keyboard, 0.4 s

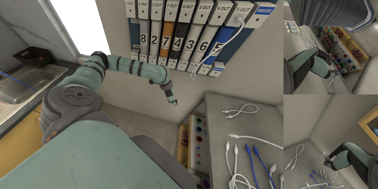R 551 155 186, 1 100 6, 98 0 -20, 1, tips 15 30 104, 14 50 106, 6 38 53. L 181 465 321, 56 73 39, -16 -37 92, 25, tips 13 -20 105, 18 -58 105, 3 -58 105. Base. Head 40 52. Camera 1486, -1 80 60, 100 2 0

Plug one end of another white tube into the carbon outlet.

R> d2 f1 s1 x1 L> d70 f3 s67 i2 e1 l1
